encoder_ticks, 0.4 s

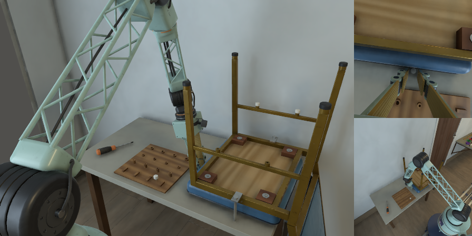R joints 37 53 106 -32 27 130, 574 -510 33, -18 -17 -97, -68 73 0, 31. Torso joints 46. Base. Camera -447 -189 803, 87 -20 -44, -25 -97 -6
2468,2655,3255,1683,2351,3523,31,46,0,0,2048

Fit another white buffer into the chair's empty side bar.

2468,2655,3256,1682,2350,3524,0,46,0,0,2048
